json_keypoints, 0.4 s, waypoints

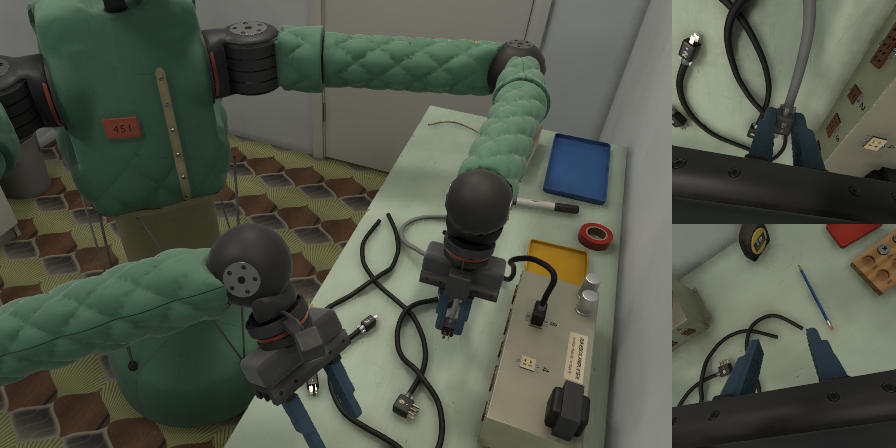R 882 115 176, 54 24 -81, 41 -91 0, 49. L 752 357 92, 15 -14 -98, 67 74 0, 18. Camera 1188 -7 771, -69 28 -66, 37 93 1
{"right": {"points": [817.8, 86.2, 272.9, 868.2, 146.3, 175.8, 896.2, 83.4, 175.7]}, "left": {"points": [733.5, 374.6, 208.9, 764.4, 371.4, 91.5, 738.9, 343.4, 91.6]}}

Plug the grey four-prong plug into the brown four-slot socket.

{"right": {"points": [817.8, 86.1, 272.8, 868.3, 146.2, 175.7, 896.2, 83.3, 175.7]}, "left": {"points": [753.8, 352.4, 200.1, 780.6, 354.6, 82.7, 774.9, 335.4, 82.8]}}
